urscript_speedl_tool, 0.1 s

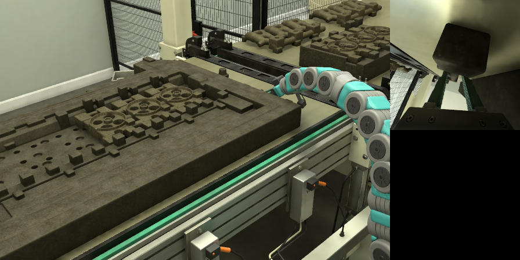R 229 716 1539, -46 55 70, -74 20 -65, 34. Camera 917, -2 49 87, 100 5 0

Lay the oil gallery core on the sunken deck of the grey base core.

speedl(in_tool([0.000, 0.000, 0.000, 0.00, 0.00, 0.00]), a=5)
rq_move(255)
